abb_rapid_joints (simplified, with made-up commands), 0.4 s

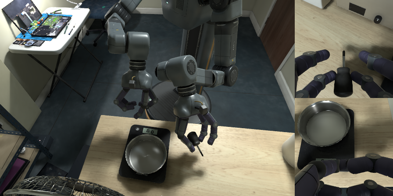R joints 64 -8 -61 69 -138 77 -71, 629 337 987, 38 39 -84, 71 -71 0, 0, tips 0 0 176, 22 14 130, -22 13 130, -22 -14 130. L joints 4 23 7 120 -14 -110 151, 519 557 970, 18 60 -78, 96 -28 0, 51, tips 22 35 176, 22 -35 176, -22 -23 177, -22 22 177. Torso joints 635. Camera 832 707 1586, -37 -53 -77, -79 61 -3
T_ROB_R: MoveAbsJ [64.4,-8.2,-61.0,69.2,-137.9,76.6,-70.8], v10, fine, tool0;
T_ROB_R: g_MoveTo 0.0;
T_ROB_R: Set_thumb [-0.3,0.4,175.9];
T_ROB_R: Set_index [22.1,13.7,130.0];
T_ROB_R: Set_middle [-22.1,13.5,130.3];
T_ROB_R: Set_ring [-22.1,-13.8,130.1];
T_ROB_L: MoveAbsJ [3.8,23.2,6.8,120.4,-14.0,-110.4,151.0], v10, fine, tool0;
T_ROB_L: g_MoveTo 51.1;
T_ROB_L: Set_thumb [22.0,35.3,175.8];
T_ROB_L: Set_index [22.1,-35.0,175.6];
T_ROB_L: Set_middle [-22.1,-22.5,177.3];
T_ROB_L: Set_ring [-22.1,22.3,177.5];
Set_torso [635.3];

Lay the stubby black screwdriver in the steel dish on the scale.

T_ROB_R: MoveAbsJ [63.6,1.8,-58.1,80.4,-131.7,80.5,-76.1], v200, fine, tool0;
T_ROB_R: Set_thumb [-0.4,-0.5,176.8];
T_ROB_R: Set_index [22.1,14.0,130.3];
T_ROB_R: Set_middle [-22.1,13.6,130.2];
T_ROB_R: Set_ring [-22.1,-12.8,130.1];
T_ROB_L: MoveAbsJ [13.0,20.0,7.3,111.6,-14.5,-103.8,139.6], v200, fine, tool0;
T_ROB_L: g_MoveTo 51.6;
T_ROB_L: Set_thumb [22.0,35.6,175.8];
T_ROB_L: Set_index [22.1,-35.6,175.5];
T_ROB_L: Set_middle [-22.1,-13.5,174.9];
T_ROB_L: Set_ring [-22.1,13.2,174.9];
